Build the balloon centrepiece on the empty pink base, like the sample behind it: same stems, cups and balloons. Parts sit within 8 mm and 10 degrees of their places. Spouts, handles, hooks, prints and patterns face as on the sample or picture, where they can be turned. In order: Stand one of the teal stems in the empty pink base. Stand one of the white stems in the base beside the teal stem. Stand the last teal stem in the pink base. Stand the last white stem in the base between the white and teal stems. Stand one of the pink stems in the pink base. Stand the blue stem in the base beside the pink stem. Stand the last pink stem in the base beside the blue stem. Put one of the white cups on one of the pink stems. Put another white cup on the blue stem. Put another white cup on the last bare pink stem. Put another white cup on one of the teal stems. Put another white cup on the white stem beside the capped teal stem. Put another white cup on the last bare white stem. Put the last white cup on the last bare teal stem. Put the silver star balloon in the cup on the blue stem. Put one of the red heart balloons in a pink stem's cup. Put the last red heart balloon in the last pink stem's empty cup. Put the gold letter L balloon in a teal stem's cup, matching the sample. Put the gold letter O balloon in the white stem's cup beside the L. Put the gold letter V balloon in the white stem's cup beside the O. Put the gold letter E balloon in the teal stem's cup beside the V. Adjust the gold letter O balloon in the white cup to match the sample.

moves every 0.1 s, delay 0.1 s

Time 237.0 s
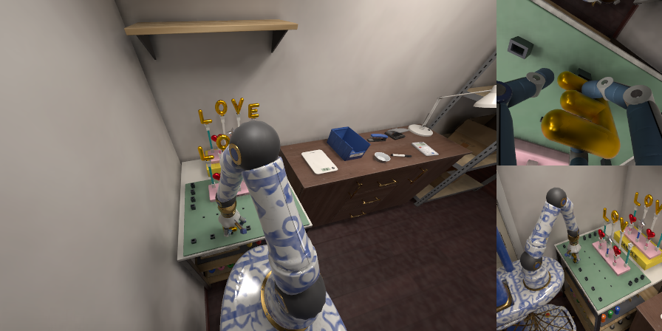C545 R479688335500600500403500476026t500461647i511505641m490505641e501549313 E486545

hold
Ri491498496
R501499500m509498495
R501491500
R502482501
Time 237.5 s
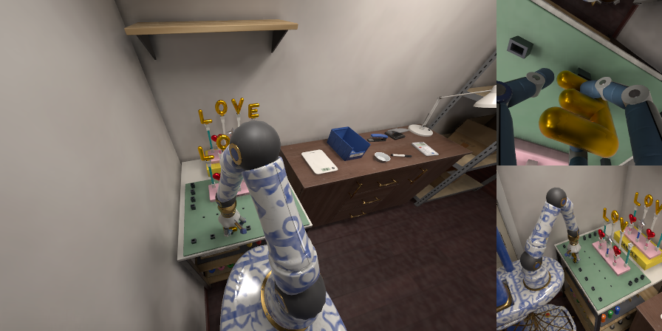C545 R478687335500600500403500476025t500461647i510504641m490504641e501549313 E486545

R506473506
R510469512499500500500
R518467521
R524465528
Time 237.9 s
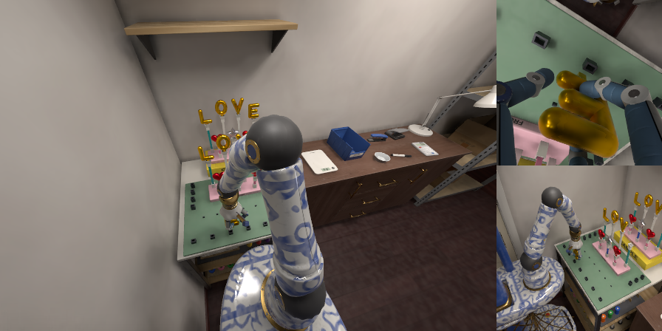C545 R482675338500600499403500477024t500461647i510504641m490503641e509544307 E486545

R527465531499500500500
R528466532
R527466533
R527466533499500500500
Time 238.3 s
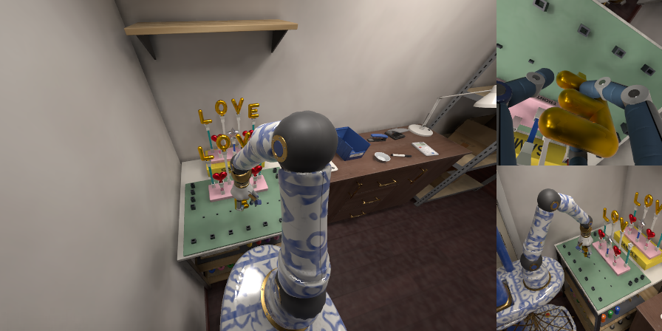C545 R493660352499600499403499477024t500461647i510503641m490503641e520539302 E486545

R526467535
R525468537
R523469538
R522470539499500500500e503507514
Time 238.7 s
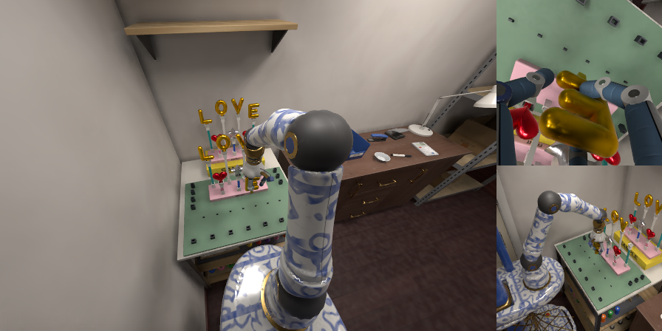C545 R505645368499600498403498477024t500461647i510503641m490503641e525539302 E486545

R521471542
R518472544
R516474545500500499500
R513477547499499499500
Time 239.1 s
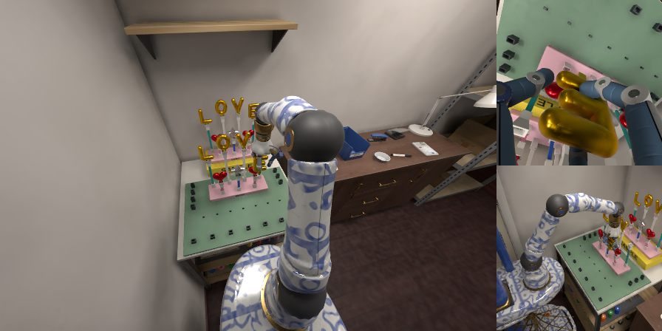C545 R513632386499600496403498476024t500461647i510503641m490503641e526543310 E486545

R509480550
R506483551500500500500
R503488546
R501494539500500500500
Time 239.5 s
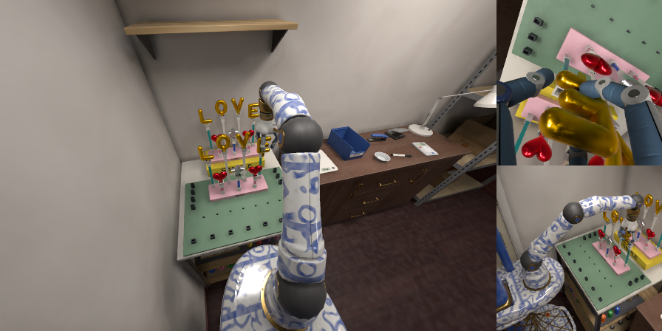C545 R517623407499600495403498476024t500461647i510503641m490503641e527555327 E486545

R499501526
R498507515
R498506506
R499503502
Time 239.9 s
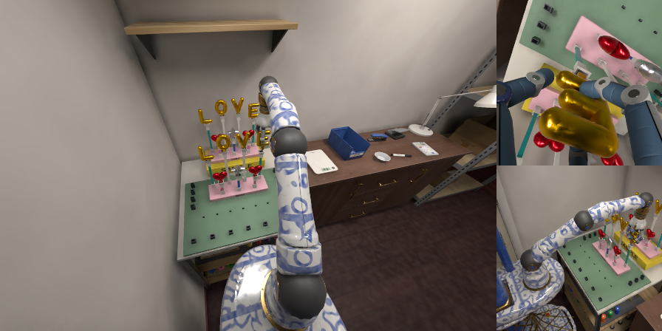C545 R517624416499600494403498476024t500461647i510503641m490503641e525570339 E486545

hold
hold
R498502500502501499500
R496505501503502497500
R496507501
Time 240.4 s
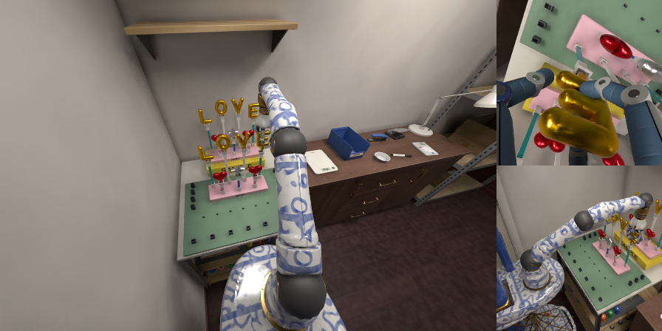C545 R517625417500600496403499476024t500461647i510503641m490503641e525569338 E486545

R497509501
R498509499501500500500
R498508498503499500500
R499509498503498500500
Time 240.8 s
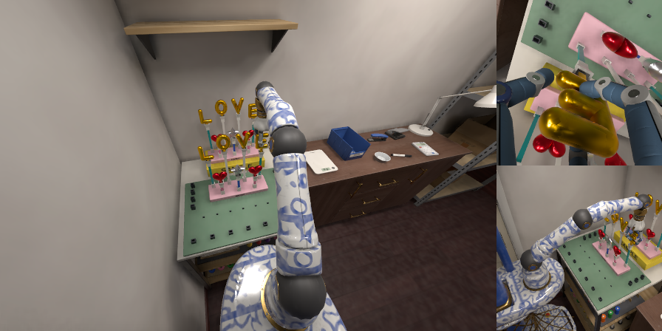C545 R516629417502600498403501477024t500461647i510503641m490503641e524567337 E486545

R499511498
R500513500
R500512500
R500508500
